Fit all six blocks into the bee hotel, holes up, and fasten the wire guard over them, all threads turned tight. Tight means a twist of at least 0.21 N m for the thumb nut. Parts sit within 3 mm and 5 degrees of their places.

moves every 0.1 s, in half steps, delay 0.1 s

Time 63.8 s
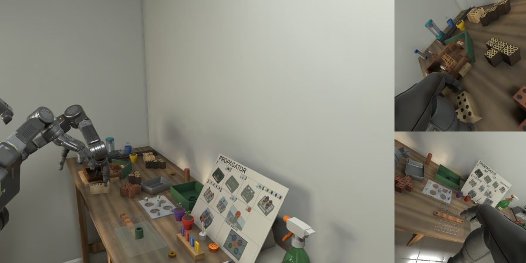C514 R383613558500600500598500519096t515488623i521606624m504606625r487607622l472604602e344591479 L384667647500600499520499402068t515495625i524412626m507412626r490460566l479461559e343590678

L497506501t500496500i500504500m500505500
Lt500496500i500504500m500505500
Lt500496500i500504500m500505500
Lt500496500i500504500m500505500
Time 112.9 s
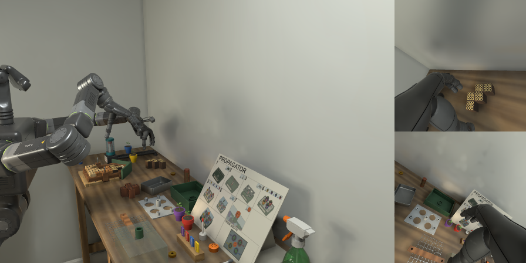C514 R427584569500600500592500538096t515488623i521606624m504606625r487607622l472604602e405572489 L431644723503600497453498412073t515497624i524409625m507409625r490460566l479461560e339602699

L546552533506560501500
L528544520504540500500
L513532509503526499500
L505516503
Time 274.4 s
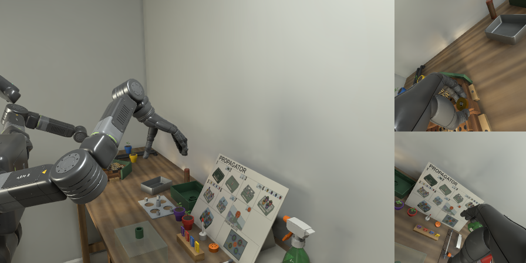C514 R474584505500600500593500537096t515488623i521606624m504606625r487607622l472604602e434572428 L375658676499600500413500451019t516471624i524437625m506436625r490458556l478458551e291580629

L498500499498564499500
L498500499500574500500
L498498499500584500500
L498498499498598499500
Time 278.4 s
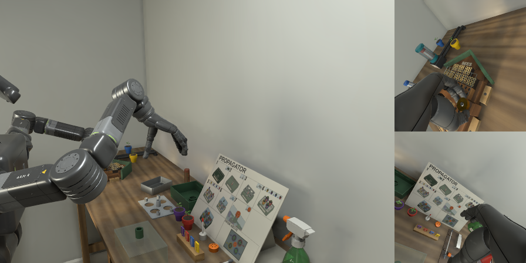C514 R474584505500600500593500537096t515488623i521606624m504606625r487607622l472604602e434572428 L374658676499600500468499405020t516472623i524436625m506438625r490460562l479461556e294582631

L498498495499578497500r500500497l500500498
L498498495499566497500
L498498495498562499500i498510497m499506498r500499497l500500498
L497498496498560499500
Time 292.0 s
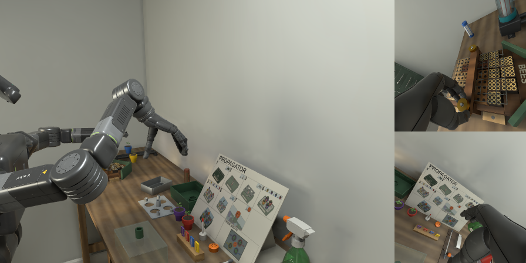C514 R474584505500600500593500537096t515488623i521606624m504606625r487607622l472604602e434572428 L374658676500600500589500454022t515473625i524436626m506436626r490460566l478461559e324605638

L498500499500558500500t501481494i499507497m499507496l501500497
L498498499500598500500i499508498r500500497
L496496498500620500500i499509498m500508498r500500497l501499498
L496498498500624500500r500500497l500500498
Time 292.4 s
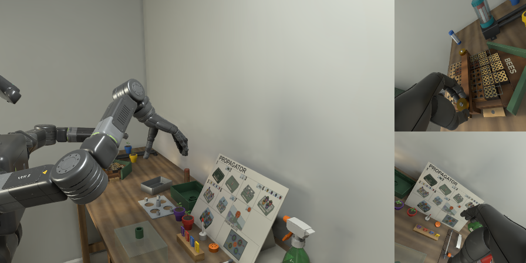C514 R474584505500600500593500537096t515488623i521606624m504606625r487607622l472604602e434572428 L375658676500600500570500429019t515471624i524436625m505437624r490460563l479461557e317601638

L496498498498622499500r500500497l500500498
L496498498498622499500e412430469
L497498496498624499500r500500497l500499498
L497498496499616497500
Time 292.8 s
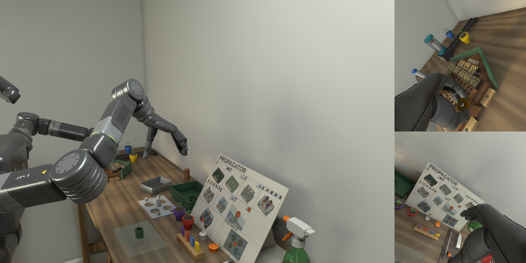C514 R474583505500600500593500537096t515488623i521606624m504606625r487607622l472604602e434572428 L375658676499600499496499400019t516471624i524437625m506438625r491460560l479460554e299587634

L497498496501596498500e467454478
L497498496501576498500t499483495i498509497m500507497r499499499l500499498
L497500496500568500500
L498498499498564499500
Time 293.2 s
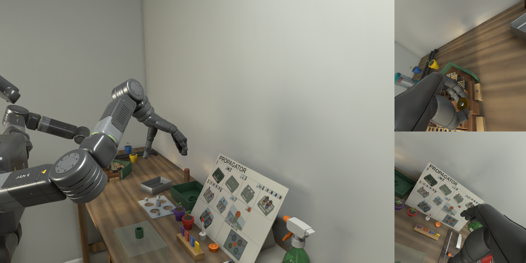C514 R474584505500600500593500537096t515488623i521606624m504606625r487607622l472604602e434572428 L375658676500600500435500424019t517470624i524436625m506437625r490460558l479459552e292579629

L498498499498560499500t500484495r500498499
L498498499500558500500
L498498499501560498500
L498498499500566500500
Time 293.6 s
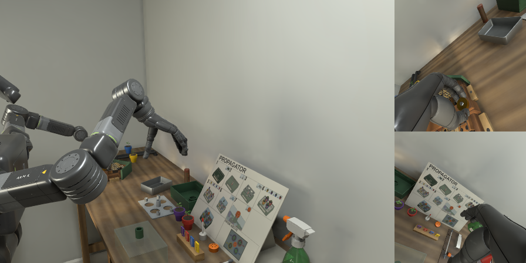C514 R474584505500600500593500537096t515488623i521606624m504606625r487607622l472604602e434572428 L374658676499600500411499455019t516470624i524436625m506436625r490458556l478459551e291580629

L498498499498576499500
L498498499498586499500
L501498498498600499500
L501496498500610500500t499486496r500499499
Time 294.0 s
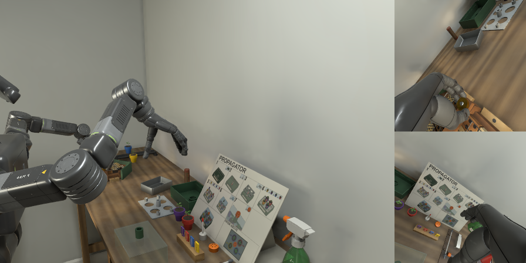C514 R474584505500600500593500537096t515488623i521606624m504606625r487607622l472604602e434572428 L374658676500600500400500502019t516470624i524435625m506436625r490458556l478459551e294587632

L499496497500590500500t499494499i499504499m500503499
L499496497498550499500t499500500i500499500m500499500r500501500
L499496497500486500500t499501500r500501500
L497498496500430500500t499501500i500498500m500498500
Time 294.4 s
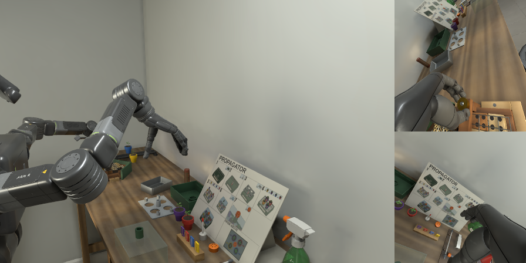C514 R474584506500600500593500537096t515488623i521606624m504606625r487607622l472604602e434572428 L375658676500600500417500556021t517471624i524435626m506436625r490457556l478459551e307595636

L496496495500414500500t500501500i500498500m500497500
L497496496501434498500t500503500i500496500m500496500
L501496498501458498500t500506500i500495500m500493500r500502503l500500503
L503498499500468500500t499505500m500495500r500501506l500501503
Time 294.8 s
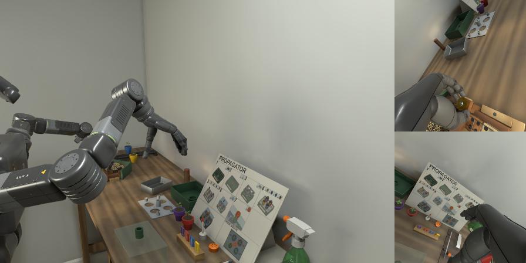C514 R473583505500600500593500537096t515488623i521606624m504606625r487607622l472604602e434572428 L374658676500600500401500513028t516474624i524431626m506432625r490458556l478459551e295588632

L501498498500470500500r500501505l501502506
L501498498500470500500l500501503
L499496497502470501500r500500502l500500503
L499498497500470500500t500501500r500500502l500500502
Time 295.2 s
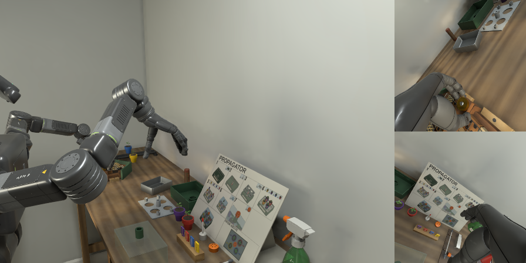C514 R474584506500600500593500537096t515488623i521606624m504606625r487607622l472604602e434572428 L374658676500600500400500495035t515478624i524428626m506427625r490460562l479460556e293586631

L499498497500464500500r500500502
L500498500500454500500r500500502l500500501
L501498498502446501500r500500502l500500501
L499496497502444501500r500500502
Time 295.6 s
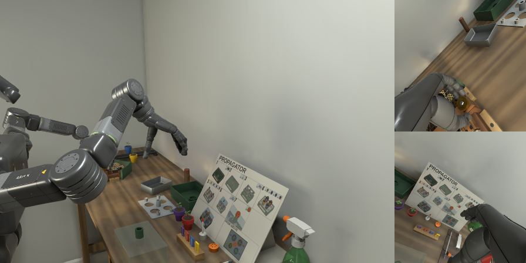C514 R474583505500600500593500537096t515488623i521606624m504606625r487607622l472604602e434572428 L374658676500600500406500466036t515479624i524428626m506427625r490460564l478460558e291580629

L500496496500442500500
L502498496500442500500
L502498496500442500500l501501501e504504502
L501498498500442500500e495528504
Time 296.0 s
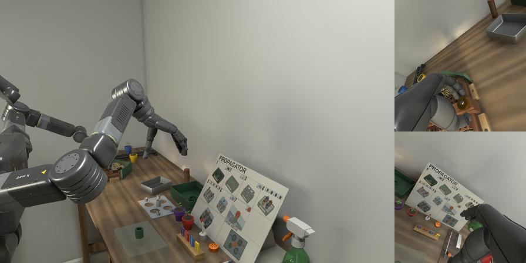C514 R474583505500600500593500537096t515488623i521606624m504606625r487607622l472604602e434572428 L374658676499600500422499438036t515479624i524428626m506427625r490460566l478460559e293574629

L502496501501440498500e494546508
L500496500500420500500
L502496501502396501500
L503498499502380501500
